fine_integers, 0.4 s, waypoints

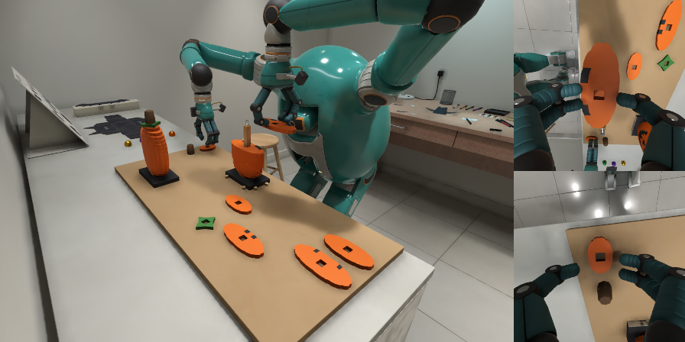R 376 -236 844, 0 0 -100, 6 100 0, 51, tips 0 -35 132, 12 33 133, -12 34 133. L 389 140 1005, 1 0 -100, 100 0 1, 44, tips 0 31 130, 12 -30 131, -12 -30 131. Base. Camera 853 632 1206, -57 -69 -44, -77 63 1
37571,-23636,84422,-1011,-31360,-65,5134,0,-3489,13160,1151,3335,13255,-1152,3376,13285,38897,14004,100463,22202,22188,136,4351,0,3103,13002,1151,-2959,13102,-1152,-2956,13096,0,0,0

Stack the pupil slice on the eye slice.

37569,-23652,84406,-1013,-31359,-81,5136,0,-3495,13157,1152,3344,13245,-1152,3352,13278,39790,6141,101757,22238,22088,36,2896,0,2210,12677,1152,-2270,12870,-1151,-2269,12859,-19,-10,-1
